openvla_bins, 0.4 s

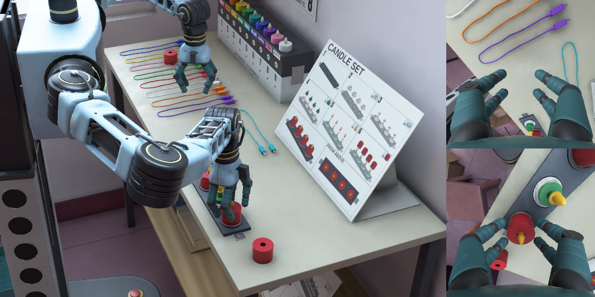R 18 134 1528, 9 86 51, 51 -48 71, 45, tips 19 -30 131, 19 31 131, -19 31 131, -19 -30 131. L -77 -177 1882, 0 83 56, 100 5 -8, 44, tips 19 30 131, 19 -30 131, -19 -30 131, -19 30 131. Base. Camera 1015, 0 -83 -56

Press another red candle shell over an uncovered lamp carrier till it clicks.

146 122 88 133 125 133 100 128 128 128 128 128 128 128 128 128 128 128 128 128 128 128 128 128 128 99 128 128 128 128 128 128 128 128 128 128 128 128 128 128 128
